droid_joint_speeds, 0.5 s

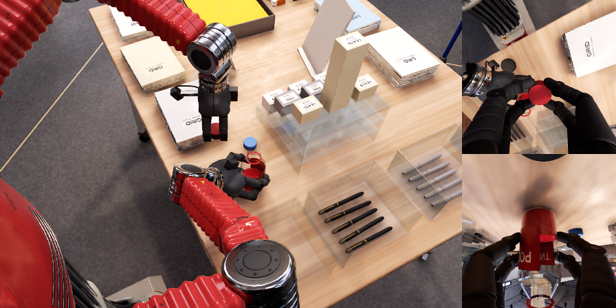R joints 93 7 -118 101 26 -69 19, 579 69 859, 77 17 -61, -21 98 0, 51, tips 19 -33 146, 18 34 146, -18 32 146, -18 -32 146. L joints 120 31 -118 98 -70 74 121, 520 145 988, 0 1 -100, 47 88 1, 12, tips 20 14 145, 18 -14 146, -18 -12 145, -18 14 145. Torso joints 413. Camera 279 -392 1695, 27 53 -81, 89 -46 0

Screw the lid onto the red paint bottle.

[0.00, 0.00, 0.00, 0.00, 0.00, 0.00, 0.00, 0.71, 0.000, 0.000, 0.000, 0.000, 0.000, 0.000, 0.000, 0.000, 0.000, 0.000, 0.000, 0.000, -0.06, -0.46, -0.05, -0.57, 0.22, -0.01, 1.03, 1.00, 0.000, 0.000, 0.000, 0.000, 0.000, 0.000, 0.000, 0.000, 0.000, 0.000, 0.000, 0.000, -0.001]
